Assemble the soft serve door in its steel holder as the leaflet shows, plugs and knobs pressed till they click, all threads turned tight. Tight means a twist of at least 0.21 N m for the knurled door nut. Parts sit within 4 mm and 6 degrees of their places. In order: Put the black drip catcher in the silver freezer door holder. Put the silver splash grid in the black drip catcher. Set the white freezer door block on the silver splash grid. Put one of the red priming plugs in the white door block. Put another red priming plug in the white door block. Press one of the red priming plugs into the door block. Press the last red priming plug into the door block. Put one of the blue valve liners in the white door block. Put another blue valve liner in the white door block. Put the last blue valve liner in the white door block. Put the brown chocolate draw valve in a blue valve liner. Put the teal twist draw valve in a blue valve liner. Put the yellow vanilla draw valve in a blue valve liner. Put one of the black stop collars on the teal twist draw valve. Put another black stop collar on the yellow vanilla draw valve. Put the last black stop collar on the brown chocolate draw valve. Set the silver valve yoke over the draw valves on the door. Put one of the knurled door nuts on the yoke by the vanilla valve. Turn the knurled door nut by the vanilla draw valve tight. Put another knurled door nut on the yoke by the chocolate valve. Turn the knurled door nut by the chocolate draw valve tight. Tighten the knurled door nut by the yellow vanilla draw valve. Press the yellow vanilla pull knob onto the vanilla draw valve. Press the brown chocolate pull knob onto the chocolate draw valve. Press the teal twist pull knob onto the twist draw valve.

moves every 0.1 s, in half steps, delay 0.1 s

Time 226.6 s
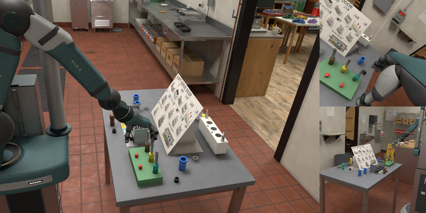C530 R489661465498599510597499524084t515497625i521596625m504597625e407544430

B540500499
B531500499
B522500499
B513500500
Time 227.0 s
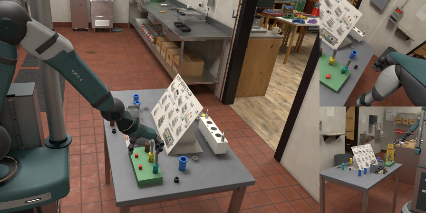C530 R494661449498599510597499524084t515497625i521596625m504597625e412544414

B506500501
B504500504
B507500510
B512500518
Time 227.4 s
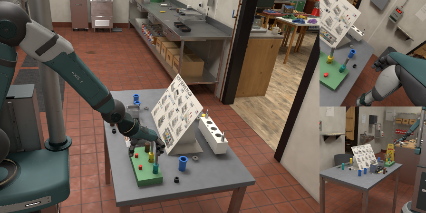C530 R495661448498600510597499525084t515497625i521596625m504597625e414544410

B517500526
R500502500 B521501533
B526501540
B530501545
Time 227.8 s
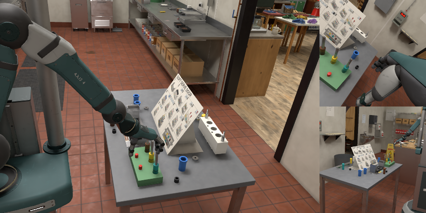C530 R494661450498600510594499533084t515497625i521596625m504597625e416544406

B534501550
R500502500 B538502557
B542502563
B545503567
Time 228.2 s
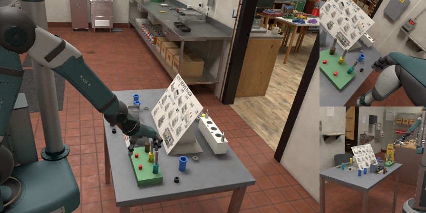C530 R492661453496599509588499547084t515497625i521596625m504597625e422544397

B548503571
B551503574
B553504577
R500502500500498500500 B554504581
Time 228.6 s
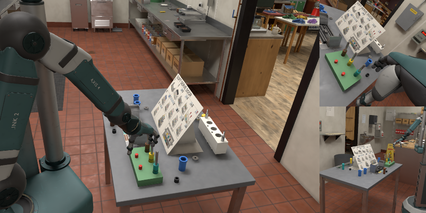C530 R490661455494599508576499565084t515497625i521596625m504597625e432544387

B556504583
B558505584
B558505586
B558505585
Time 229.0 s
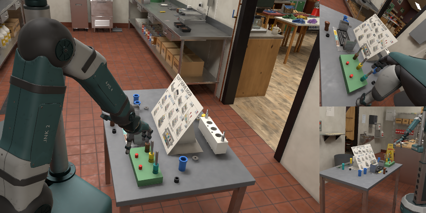C530 R486661459493600506557499582084t515497625i521596625m504597625e447544378

B558505585
B558505584
B557505583
B556505581
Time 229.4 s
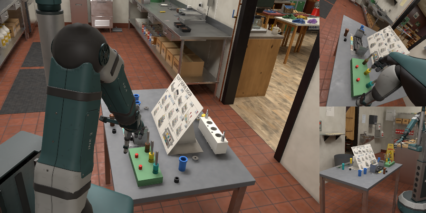C530 R482661461491600504535499594084t515497625i521596625m504597625e464544373

B554504579
B552504575
B550504573
B547504569
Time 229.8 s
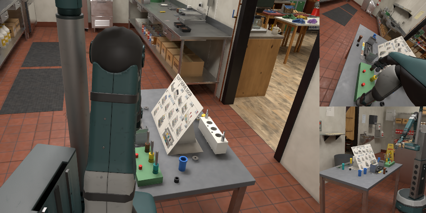C530 R477661462491600502512499599084t515497625i521596625m504597625e481544372

B544503564
B541503559
B537503554
B533502548
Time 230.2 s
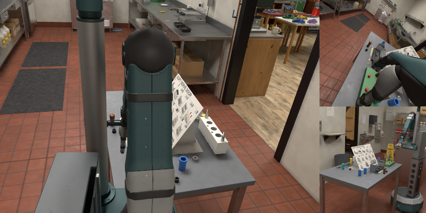C530 R473661462490600500493499600084t515497625i521596625m504597625e495544375

B529502540
R500500500 B525502535
R502500499500500500500 B521501529
B516501521
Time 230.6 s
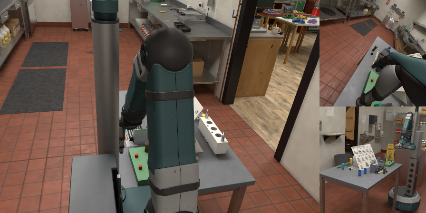C530 R471660461490600499480499598084t515497625i521596625m504597625e503544378

B511501516
R500502500 B506501510
hold
hold
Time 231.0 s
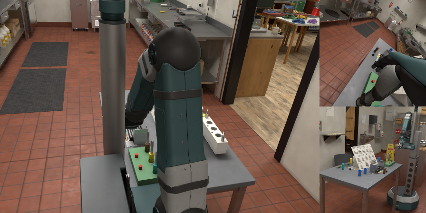C530 R472660461491600499477499597084t515497625i521596625m504597625e507544379

hold
hold
hold
hold
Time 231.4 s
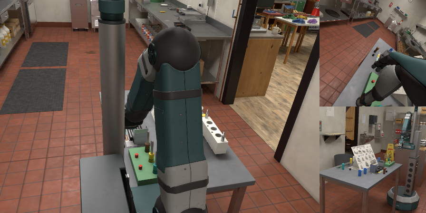C530 R471660461491600499477499597084t515497625i521596625m504597625e507544379

hold
hold
hold
B501500500
B505500500
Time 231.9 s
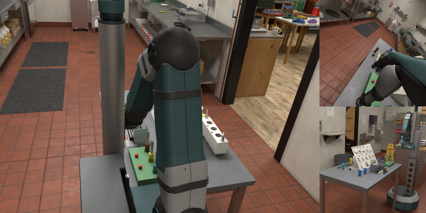C530 R471660461491600499477499597084t515497625i521596625m504597625e507544379

B512500499
B520500497
B527500494
B533499492
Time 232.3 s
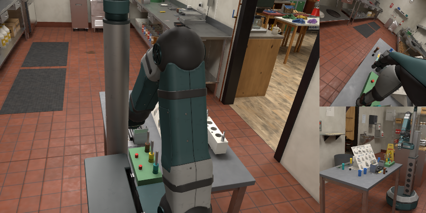C530 R474660462491600499475499597084t515497625i521596625m504597625e511544381

B539499492
B546499493
B552499495
B557499495
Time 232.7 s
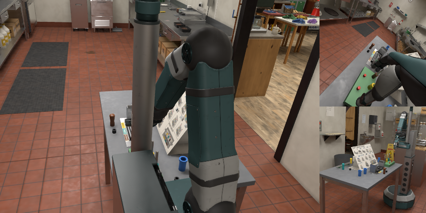C530 R490660467491600499476499597084t515497625i521596625m504597625e527544385

B561498495
B565498496
B569499498
B571499500
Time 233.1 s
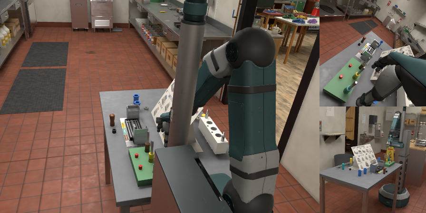C530 R516660474491600499477499597084t515497625i521596625m504597625e552544392

B572499499
B574499500
B574499501
B574499501
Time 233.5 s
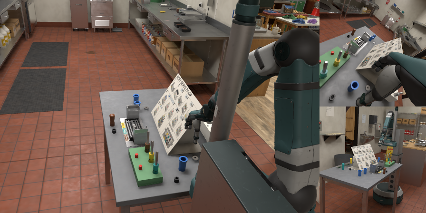C530 R546660483491600499477499597084t515497625i521596625m504597625e581544400

B572499501
B571499501
B568499502
B565499502
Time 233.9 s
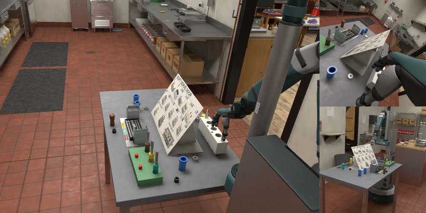C530 R576660491491600499478499597084t515497625i521596625m504597625e611544409

B561500502
B557500502
B552500500
B546499499
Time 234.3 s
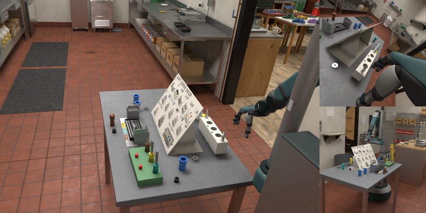C530 R601660498491600499477499597084t515497625i521596625m504597625e637544416

B540500500
B533500502
B526500501
B519500499
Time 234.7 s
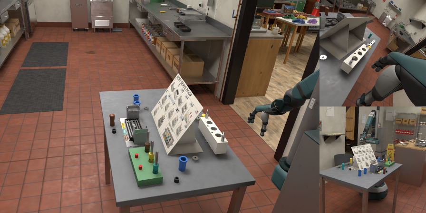C530 R618660503490600499477499597084t515497625i521596625m504597625e654544420

B512500499
B505500500
B503500502
B505500508
